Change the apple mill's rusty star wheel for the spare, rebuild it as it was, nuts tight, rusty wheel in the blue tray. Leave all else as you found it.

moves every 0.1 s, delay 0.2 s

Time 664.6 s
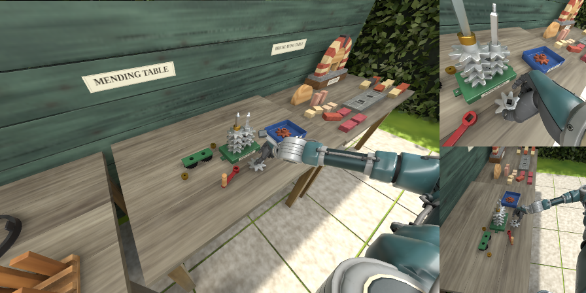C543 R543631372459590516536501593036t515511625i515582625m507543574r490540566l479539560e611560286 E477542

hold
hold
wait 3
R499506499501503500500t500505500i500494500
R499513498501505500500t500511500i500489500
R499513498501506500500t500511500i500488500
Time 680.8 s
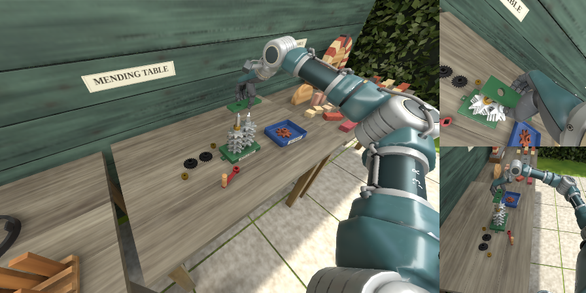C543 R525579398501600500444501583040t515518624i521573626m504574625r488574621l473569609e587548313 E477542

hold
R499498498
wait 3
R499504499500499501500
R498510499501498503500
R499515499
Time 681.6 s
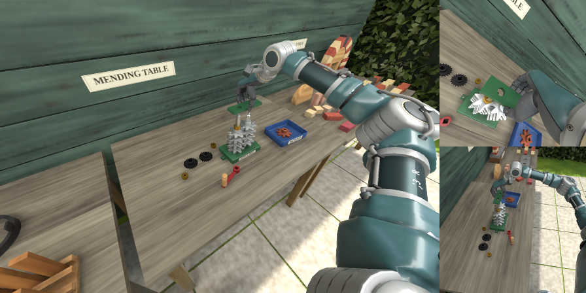C543 R525580398500600500444500583040t515518624i521573626m504574625r488574621l473569609e587548313 E477542

R499514498
R499514498
R499514498
R500515499
R500515499
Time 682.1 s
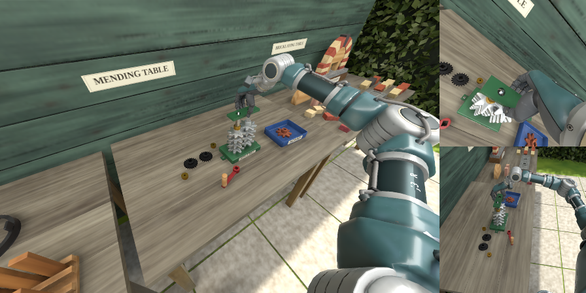C543 R525589398498600501443498582040t515518624i521573626m504574625r488574621l473569609e589552312 E477542

R499515498
R499514498
R499513498
R499512499
R499506498
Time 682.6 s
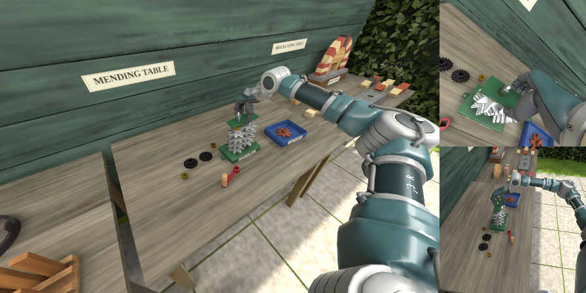C543 R525597398498600501443498582040t515518624i521573626m504574625r488574621l473569609e589554312 E477542

R500501498
hold
hold
R499500499t501527494i500485497m501491498r500497500
Rt500509499i500495499m500497499r500499500
R499499499t500499500i500501500m500501500r500501500l500501500
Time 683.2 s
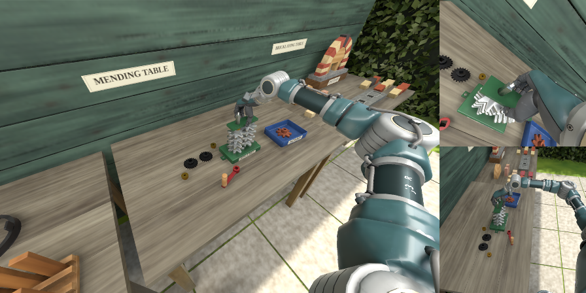C543 R525599398498600501443498582041t515518624i521573626m504574626r488574622l473569609e590555312 E477542

Rt500499500i500501500r500501500l500502500
Rt500499500i500502500m500502500r500502500l500503500
R500498498t500499500i500502500m500502500r500503500l500503500
R500492498t500495500i500505500m500505500r500506500l500507500e499496501
R499483498i500506500m500505500r500506500l500512500e499491500
R499473498t500497500i500504500r500504500e498490501
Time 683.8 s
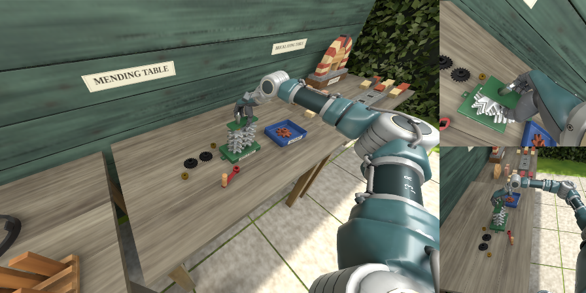C543 R525598398498600500443499582048t515514624i521577626m504577626r488578622l472573609e589555312 E477542

R499468498t500501500r500501500
R499471498
R499479498
R500489499
hold
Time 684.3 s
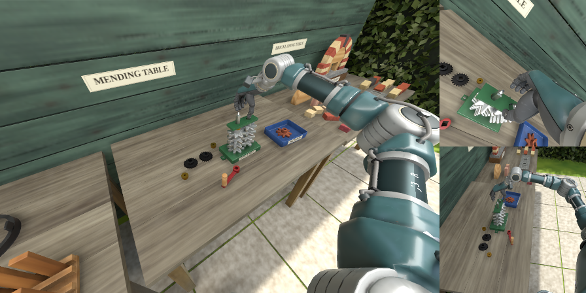C543 R525585398498600501443498582054t515512624i521581626m504581626r488582622l472583609e589550313 E477542

hold
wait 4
R500500498
hold
hold
hold
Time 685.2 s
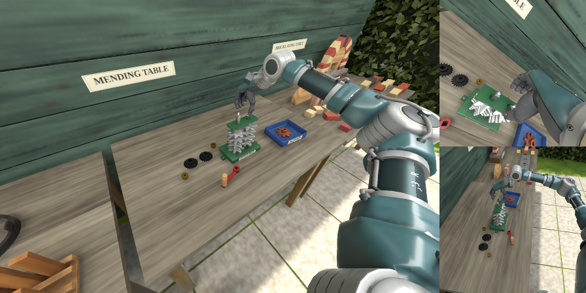C543 R525585398498600501443498582053t515512624i521581626m504581626r488581622l472583609e588550313 E477542

Rt500499500i500501500
Rt500494501i501507501m501504500r500494498l500499500
Rt500486501i501516501m501512501r500477489l502483498
Rt500480499i502521499m502520500r502460465l506463485
Rt500482497i502514498m502520499r502467451l506460463
Rt500489498i501508498m502514499l504475455
Rr501498482l501492470
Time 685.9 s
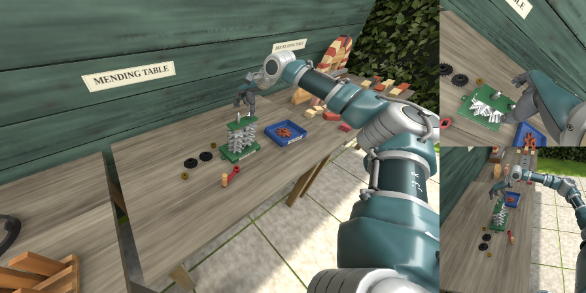C543 R525585398498600501443498582093t515493624i523603625m506600626r489542587l478546593e588550313 E477542

Rm500502500l500500486
Rr500500498
R495502497t500510502i500494501m500494500r500501496l500501497e500497500
R487507495t500515501i500488501m500489500
R476511492t500514501i500488501m500489500
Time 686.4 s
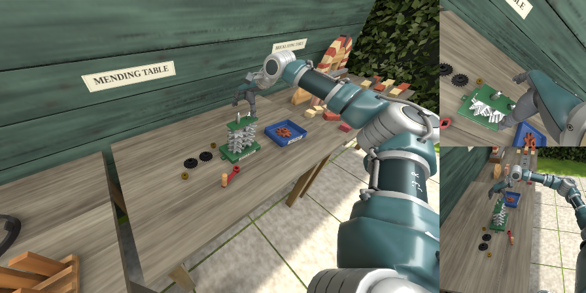C543 R525585398498600501443498582096t515490624i523604625m506605625r490540568l478539560e588550313 E477542

R466513488t500510500i501490500m500489500
R459510487500500499500t500510500i500490500m500488500
R455508486t500505500i500491500m500488500
R455509486t500504500i500497500m500495500e480497513
R457514486t500498500i500502500
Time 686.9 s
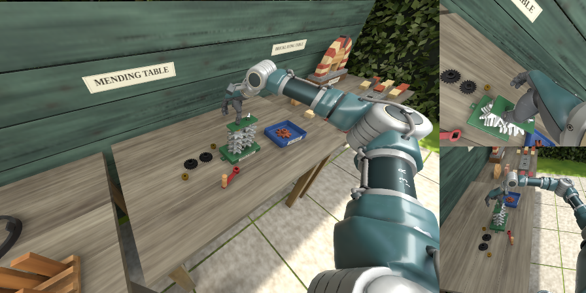C543 R508592393499600500443499582061t515509625i523585626m506586626r490541566l478539560e583551317 E477542

R461519487500501500500t500510499i500497499m500496499r500500499l501500499
R465527489t500501500i500499500m500498500r500499500l501500500
R471534490500500499500t500507500i500497500m500495500
R477539492500500499500t500497500m500501500r500500501
R483542494m500501500
